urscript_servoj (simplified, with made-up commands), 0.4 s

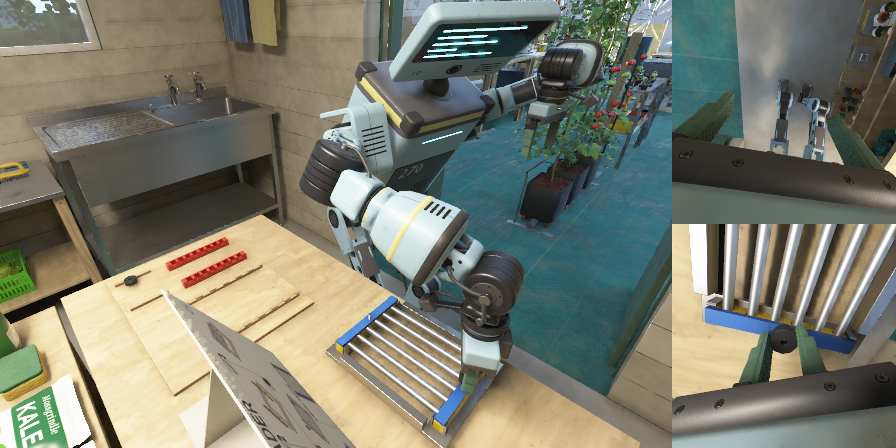R joints -44 133 54 72 109 -71 162, 599 -409 61, 0 0 -100, -59 80 0, 28. L joints 148 46 -87 126 -59 97 -97, 352 175 275, 0 0 -100, 0 -100 0, 110. Torso joints 375. Base. Camera 781 -807 597, -70 50 -51, 59 81 -2
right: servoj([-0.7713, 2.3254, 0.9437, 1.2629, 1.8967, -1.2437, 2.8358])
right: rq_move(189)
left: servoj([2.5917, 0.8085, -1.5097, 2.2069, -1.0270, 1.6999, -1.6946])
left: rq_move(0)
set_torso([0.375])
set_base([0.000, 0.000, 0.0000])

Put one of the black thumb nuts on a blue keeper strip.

right: servoj([-0.7887, 2.3197, 0.9740, 1.2589, 1.8801, -1.2580, 2.2986])
right: rq_move(155)
set_base([0.000, 0.000, -0.0001])
